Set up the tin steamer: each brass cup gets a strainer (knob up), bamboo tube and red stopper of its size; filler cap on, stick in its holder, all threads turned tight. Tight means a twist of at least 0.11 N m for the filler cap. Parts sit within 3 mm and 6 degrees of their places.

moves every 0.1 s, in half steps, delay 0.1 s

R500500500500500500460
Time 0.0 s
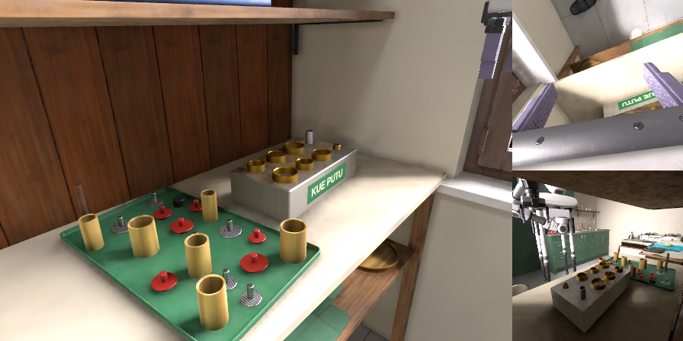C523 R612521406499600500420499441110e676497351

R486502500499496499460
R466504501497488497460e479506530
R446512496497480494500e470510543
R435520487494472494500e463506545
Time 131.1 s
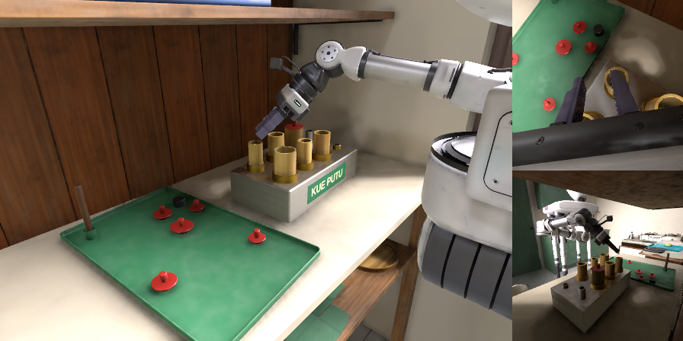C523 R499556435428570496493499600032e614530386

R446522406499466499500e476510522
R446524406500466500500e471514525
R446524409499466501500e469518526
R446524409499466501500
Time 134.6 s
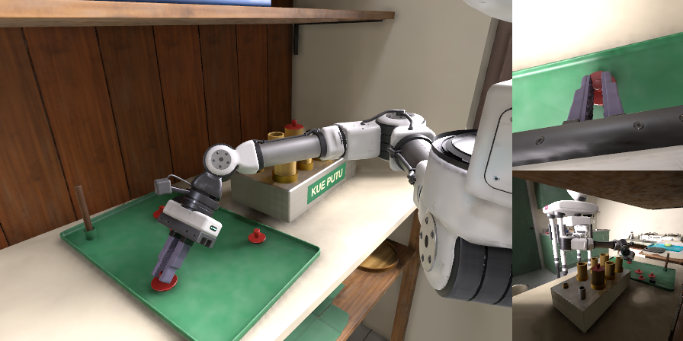C523 R456598362455569444422500563012e572550407

R512462517
R526452539500508500500
R541450564500516500500
R551448579500522500500e576476479
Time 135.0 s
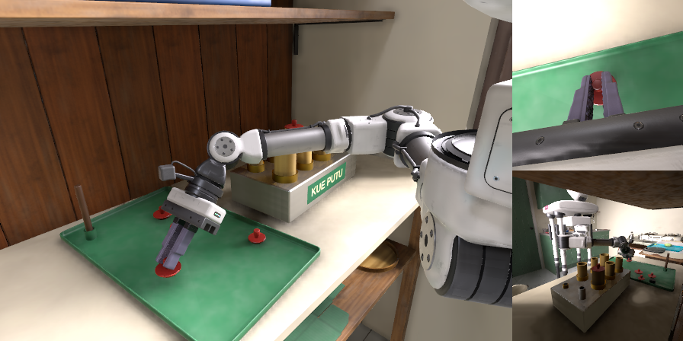C523 R459591366453570445424500565012e576548407

R554450585500524500500e579468473
R554450585500528500500e573472470
R553450587500530500500e566476469
R553450587500530500500e562476468
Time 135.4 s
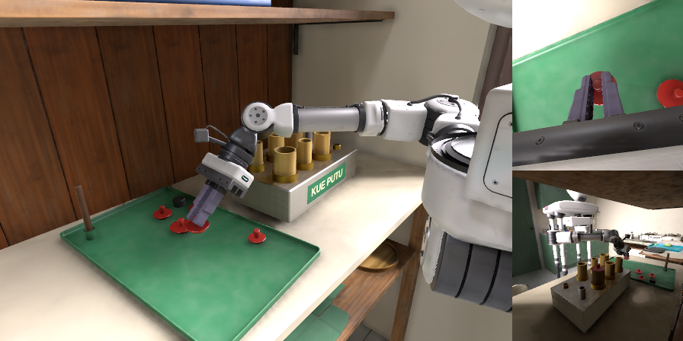C523 R470580385444570455437500578012e593542401

R553452587500532500500e559474465
R553452587500534500500
R554452588500534500500
R556454589500534500500
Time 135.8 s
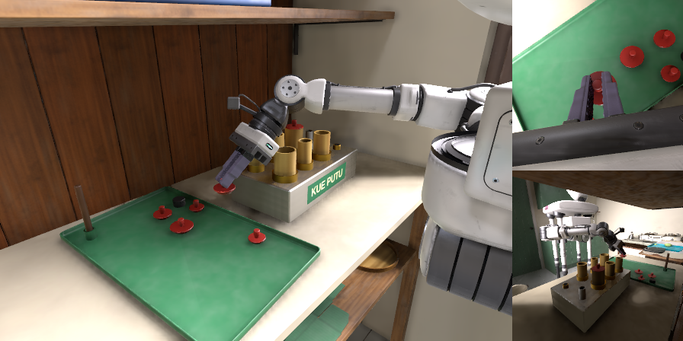C523 R482569404435569470458500591012e606537393

R556454589500534500500e535468467
R556456589501534499500
R556456589500534500500
R557458591500534500500
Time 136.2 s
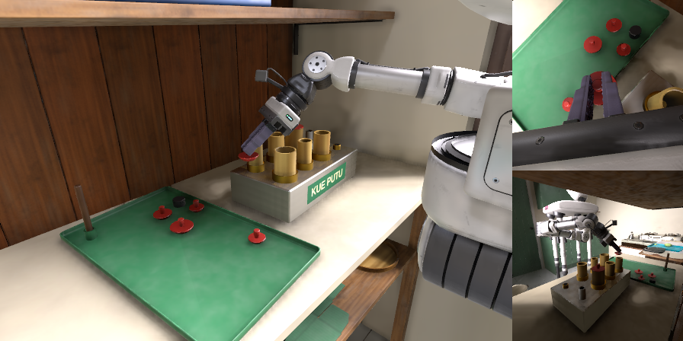C523 R494559423429570487482500598012e614531386

R560462591500532500500e515476478
R559474589500528500500e508480486
R557488588500526500500e504490493
R544506567501520499500e503500497
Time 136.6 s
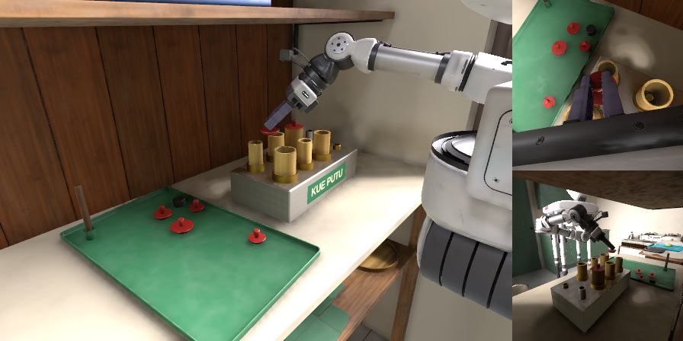C523 R507551443428569504506500600012e617526382

R528518540501512499500e504506498
R512518520e503506500
R504508507
hold
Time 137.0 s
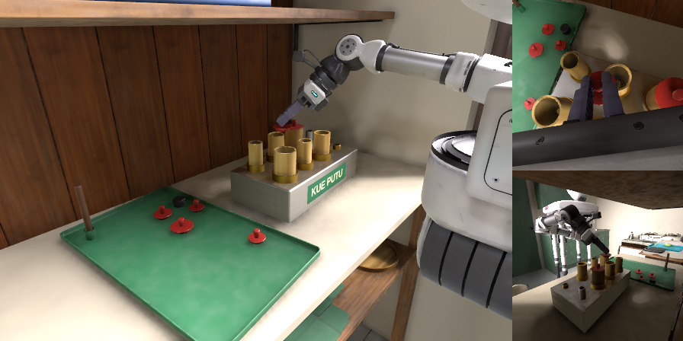C523 R514554453429570511516500599012e617527382

hold
R489500517
R480502533
R480506533
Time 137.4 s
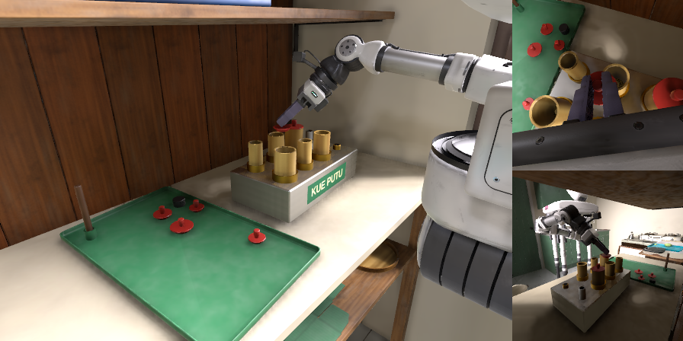C523 R514554455429570511516500599012e616527383

R486506523
R495512511
R499520504
R500524500
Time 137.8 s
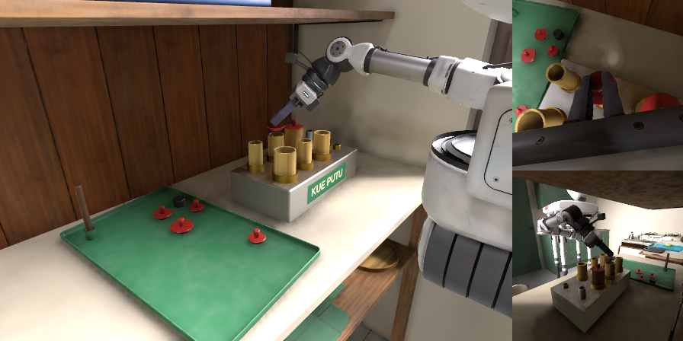C523 R510556460429570511515500599012e612529387

R500524500
R500524500e504508498
R500522500e504506498
R501516499500500500500e503506500
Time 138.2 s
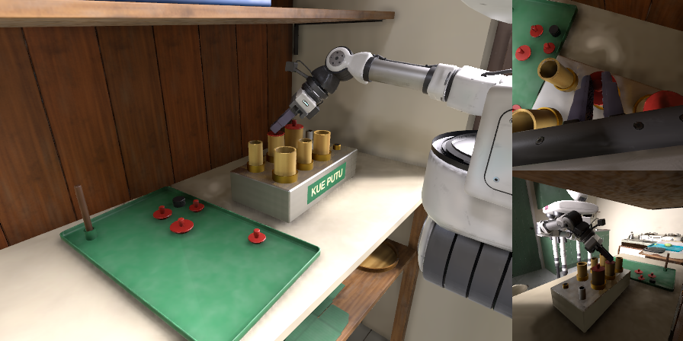C523 R510560460429569511516500599012e613531387

R500514500e500502500
R501508501
R500504500
R500502500
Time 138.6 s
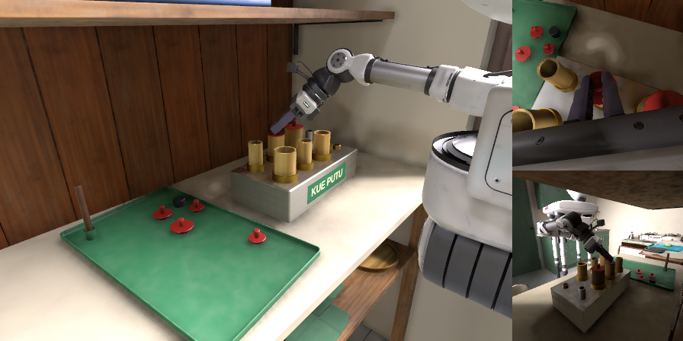C523 R510560460428569512516500599012e613532387

hold
hold
R500502500499500499520
hold
hold
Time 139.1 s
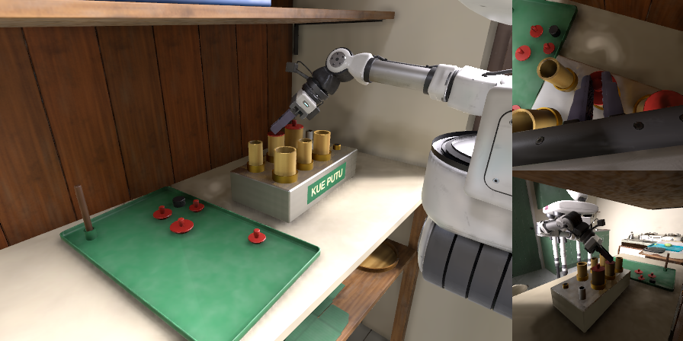C523 R510560460429569511516500599012e613531387

hold
hold
hold
R500488500
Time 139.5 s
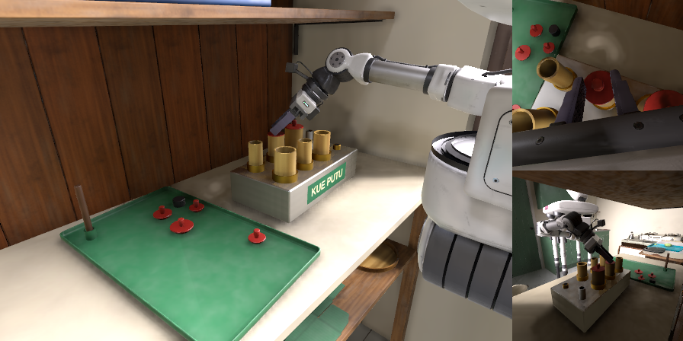C523 R510561460429570511516500599032e613531387

R501466499
R508456488
R522462474
R536478457500490500500e532490470
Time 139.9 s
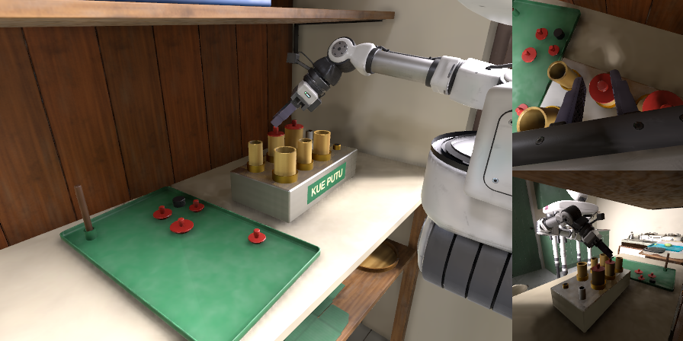C523 R512554458429570511516500599032e613529386

R541492442500476500500
R541502437500466497500
R538508440500462497500
R531510444499460499500
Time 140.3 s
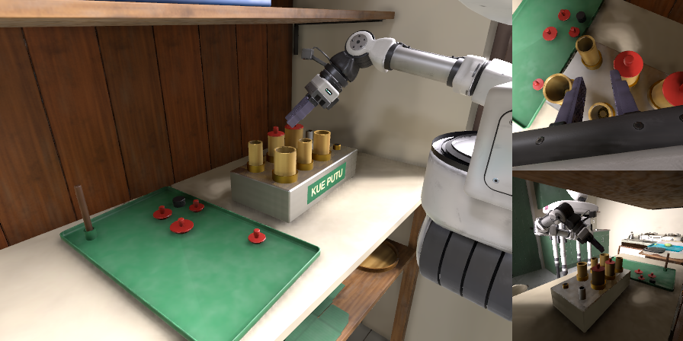C523 R520552446429571499497499600032e620530381

R526510447499460499500
R522510451500460497500e499514504
R517510453500460497500e495512509
R516510454500460497500e493514510
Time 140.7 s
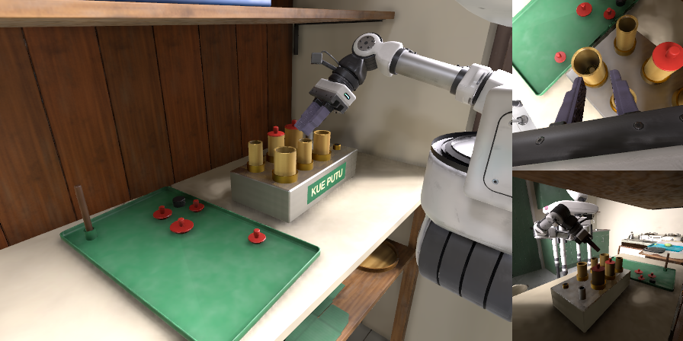C523 R526554435434572478468500595032e621535381

R513510457500462500500e492512512
R510510460501462499500
R509508462500462497500
R506508464500462497500
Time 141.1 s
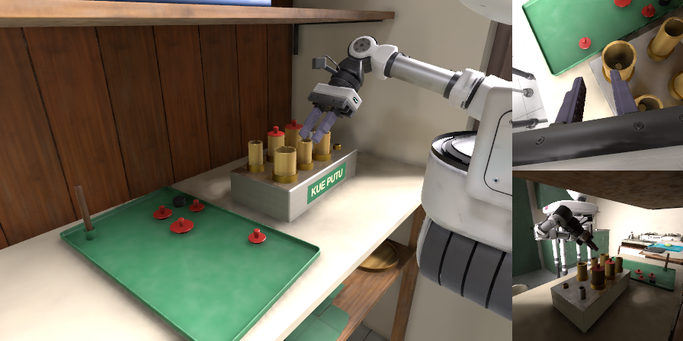C523 R529556426443572461442499582032e620538383

R505508466500462497500
R502506466501462499500
R501504467501460499500e475498520
R499506469501462499500
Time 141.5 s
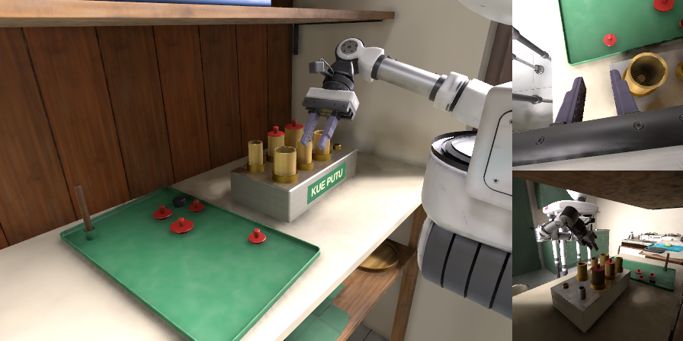C523 R529558418458573447422499562032e616540387

R495506470501462499500
R494506472501462499500
R492506473501462499500
R490506473501462499500e468484519
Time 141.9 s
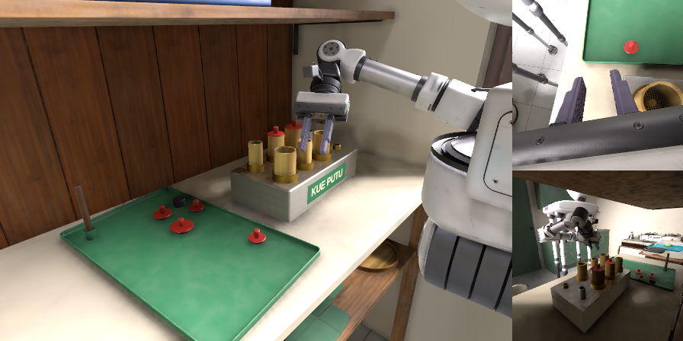C523 R528559412475575438407500537032e610540391

R487506473501462499500e472462512
R485506475501462499500e469448509
R484508476500462500500e465458511
R480508478500462500500e462464511
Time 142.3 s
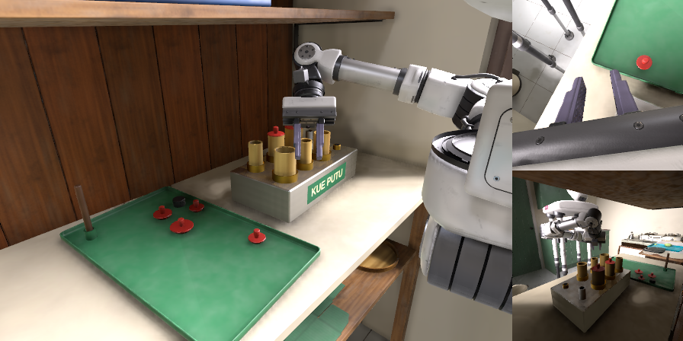C523 R526561406495575435400500509032e604534394

R475510479503462500500e459474514
R473510479503462500500e454488519
R470512479503462500500e450494521
R464516480501462501500e448486517
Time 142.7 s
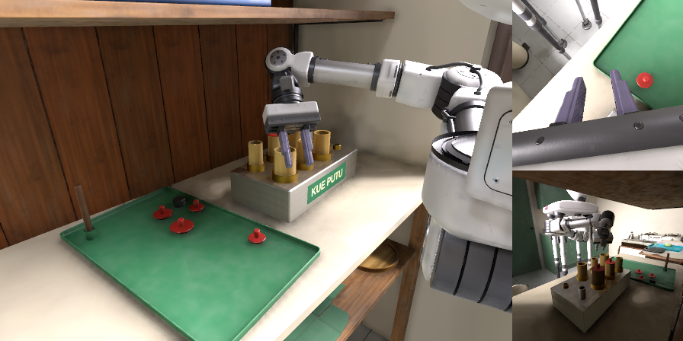C523 R520563401513576437402500479032e594528398

R460518481501462501500e438478516
R453520483503462500500e432484516
R447526483503464500500e425492517
R443538484501466501500e424506519
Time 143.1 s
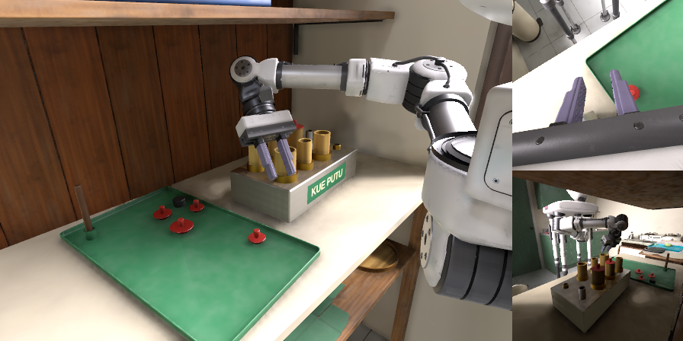C523 R511567397531577444412500452032e581525401

R442554486501468501500e423506514
R452560490501476501500e435498507
R473552494500488500500e465506505
R490536499500496500500e487512505
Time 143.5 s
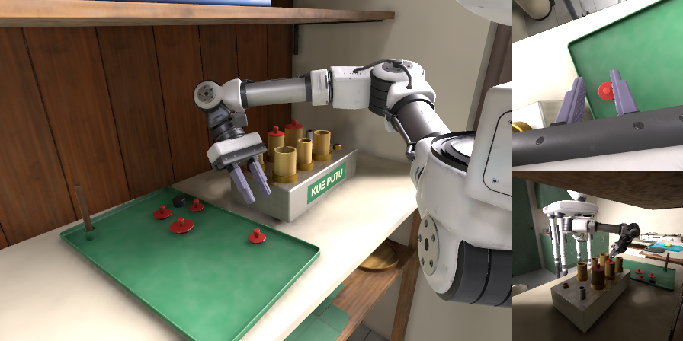C523 R500578394541578452424500435032e565526404

hold
hold
hold
hold
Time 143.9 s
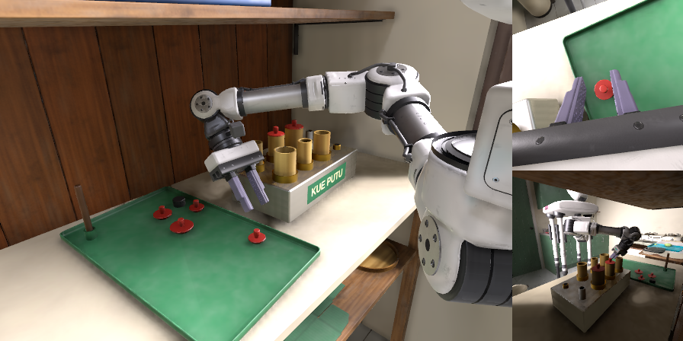C523 R499582394542578453424500434032e563527405

R500540500e499516504
R499576499e494512503
R500580500e492512503
R500560500e496516504
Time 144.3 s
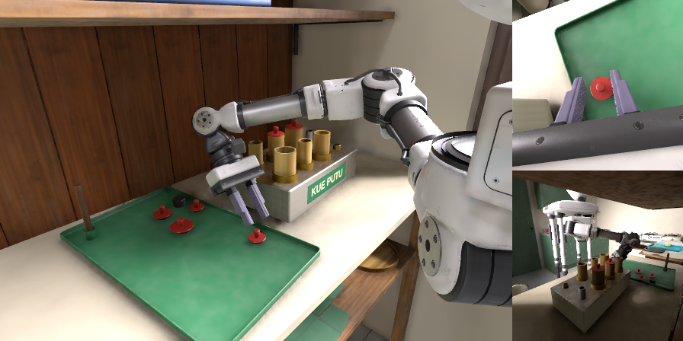C523 R499592394542577453424500434032e562529406

R500534500500500503500
hold
hold
hold
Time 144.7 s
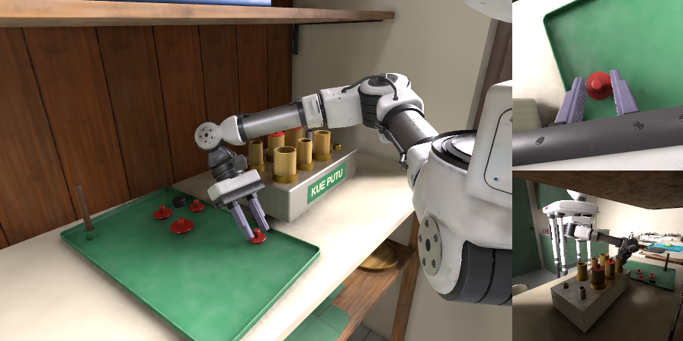C523 R499598394541578452425500434032e562532406

R500500500500500500468
hold
hold
hold
hold
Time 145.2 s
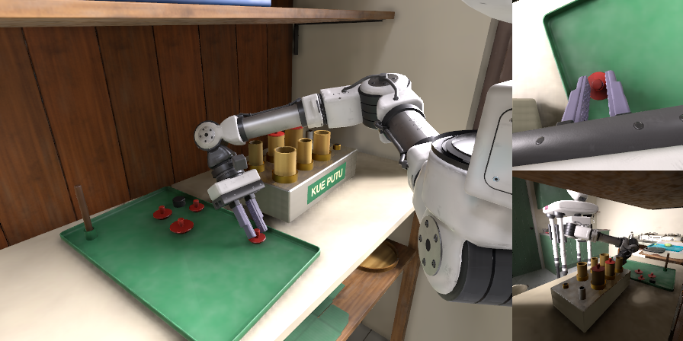C523 R499598394541578453425500434014e562532406

hold
R500496503
R502478507
R502456513501498499500
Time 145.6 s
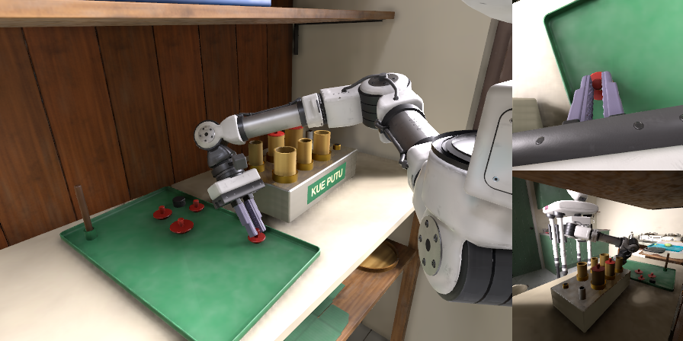C523 R499597395541578452425500434012e562532406

R506448520501488499500
R506450525500478500500
R506460525499470499500e481478493
R506468522499464499500e477474492
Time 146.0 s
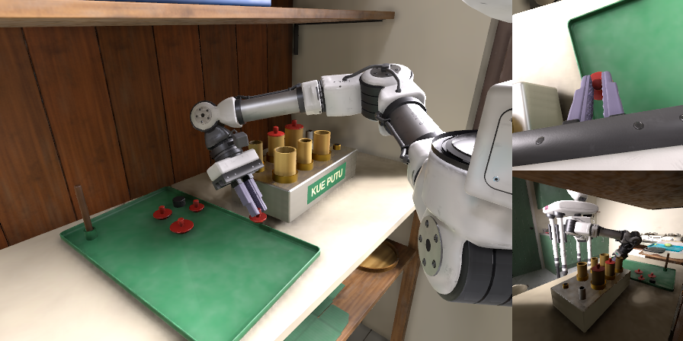C523 R500587399546578458432500426012e561527405

R506472522500462500500e476462488
R506472522500462500500e480460486
R505474521501462499500e484468488
R505478521501462499500e487470488
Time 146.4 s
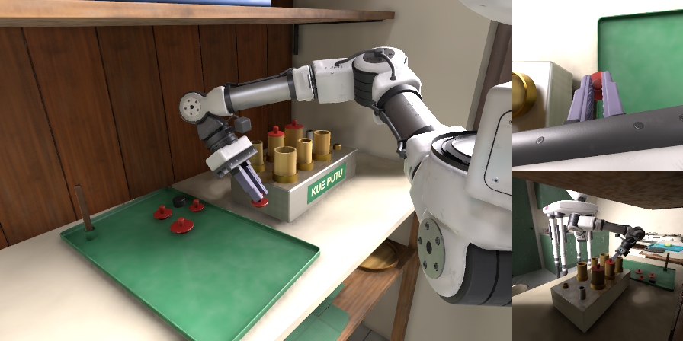C523 R502581404556578472456500410012e557520403

R503480520500462500500e488468486
R505480518500462500500e491468486
R505480518500462500500e495472487
R503480520500464500500e500478489
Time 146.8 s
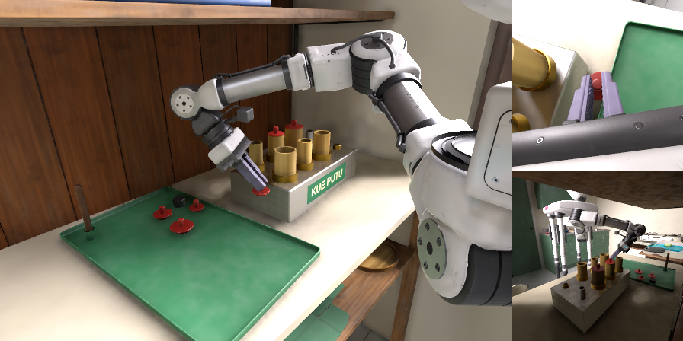C523 R503576408562578490484500401012e554514400

R502482518500464500500e503484491
R502482518500462500500e505484491
R500482520500462500500e508484491
R502484518500464500500e511486494
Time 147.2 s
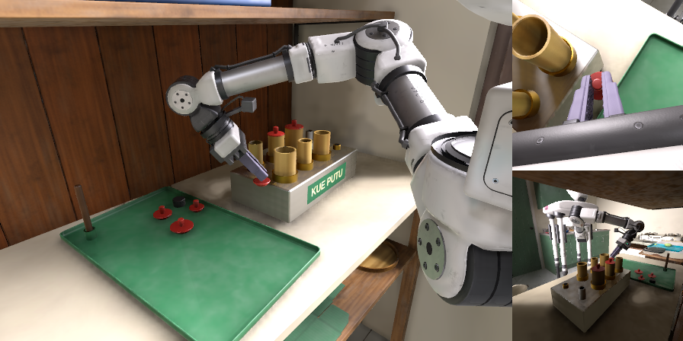C523 R503572413562578507512500401012e555509398

R502484518500464500500e514486494
R500484517500462500500e515486493
R499484518500462500500e518488493
R499484518500462500500e521488492
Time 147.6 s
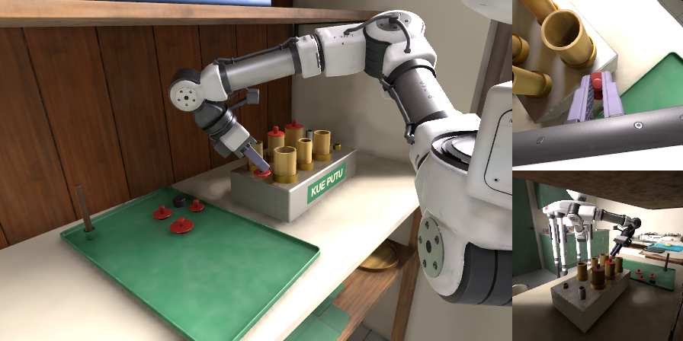C523 R503569417558578525539500408012e558506396

R500484517501464499500e525496497
R499484516500464500500e528502499
R498486517500462500500
R498486517500462500500
